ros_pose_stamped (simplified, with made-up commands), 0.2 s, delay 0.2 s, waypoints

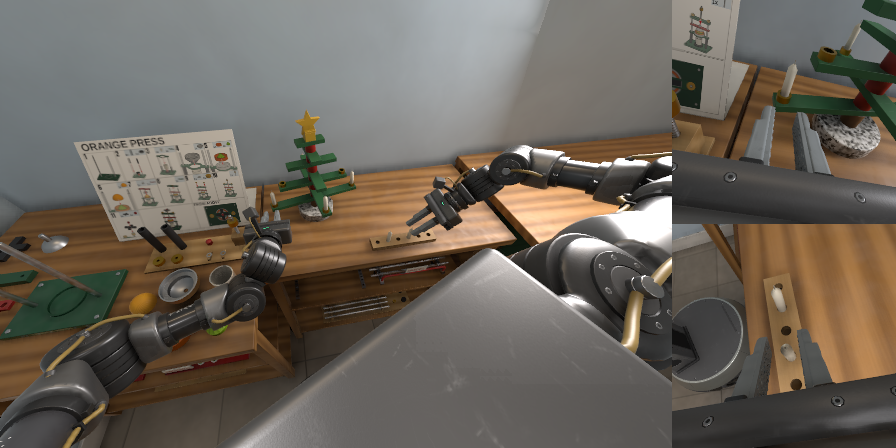R 350 -470 69, 27 65 -71, 92 -39 0, 28. L 585 -123 110, 88 -37 -31, -39 -92 0, 20. Camera 115 -42 591, 54 -35 -76, -54 -84 0
right_pose: {position: {x: 0.3495, y: -0.4704, z: 0.0685}, orientation: {x: -0.770, y: -0.511, z: -0.318, w: 0.211}}
right_gripper: {position: 0.0278}
left_pose: {position: {x: 0.5851, y: -0.1234, z: 0.1097}, orientation: {x: 0.793, y: -0.160, z: 0.576, w: 0.118}}
left_gripper: {position: 0.0200}

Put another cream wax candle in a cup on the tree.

right_pose: {position: {x: 0.3493, y: -0.4708, z: 0.0435}, orientation: {x: -0.771, y: -0.510, z: -0.317, w: 0.211}}
right_gripper: {position: 0.0068}
left_pose: {position: {x: 0.5849, y: -0.1236, z: 0.1097}, orientation: {x: 0.793, y: -0.162, z: 0.575, w: 0.120}}
